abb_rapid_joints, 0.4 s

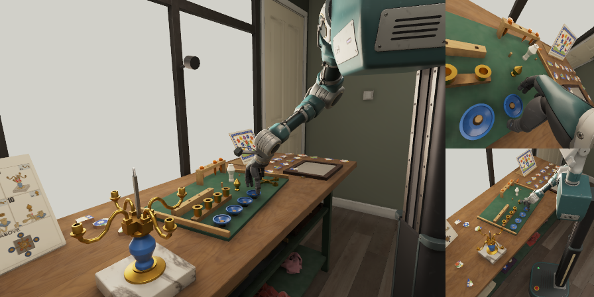R joints -14 60 -34 111 3 -77 118, 312 -378 58, 0 0 -100, 42 -91 0, 73, tips 15 3 124, 23 91 125, 6 91 125, -10 40 66, -22 39 60. Torso joints 891. Base. Camera 248 553 399, 19 -96 -19, -98 -18 -4
MoveAbsJ [-13.7,60.3,-34.4,110.8,2.8,-77.1,118.1], vmax, fine, tool0;
g_MoveTo 72.6;
Set_thumb [15.2,3.2,124.1];
Set_index [23.4,90.8,124.9];
Set_middle [6.0,90.7,125.0];
Set_ring [-9.9,40.0,65.8];
Set_little [-21.6,39.4,59.6];
Set_torso [891.1];
Set_base [0.0,0.0,0.0];

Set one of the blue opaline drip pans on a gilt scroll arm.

MoveAbsJ [-12.0,58.2,-36.6,107.5,1.3,-76.4,118.6], vmax, fine, tool0;
g_MoveTo 72.9;
Set_thumb [15.4,2.9,124.1];
Set_index [23.4,90.9,124.9];
Set_middle [6.0,90.9,125.0];
Set_ring [-9.9,40.1,65.7];
Set_little [-21.4,39.5,59.7];
Set_base [0.0,-0.1,0.0];
